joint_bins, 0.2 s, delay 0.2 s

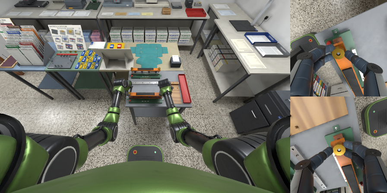R joints -10 16 78 -18 -58 -151, 627 -150 125, 0 0 -100, -97 23 0, 22, tips 0 -20 145, 12 19 147, -12 18 147. L joints -4 16 78 18 -58 152, 626 153 124, 0 0 -100, 88 -47 0, 22, tips 0 21 145, 12 -17 147, -12 -19 146. Torso joints 832. Base. Camera 102 1 961, 50 0 -87, 1 -100 0

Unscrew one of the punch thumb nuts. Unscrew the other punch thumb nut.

124 145 102 111 83 204 72 128 126 128 128 129 128 128 130 128 132 145 102 146 83 52 71 128 130 128 128 126 128 128 128 128 128 128 128 128
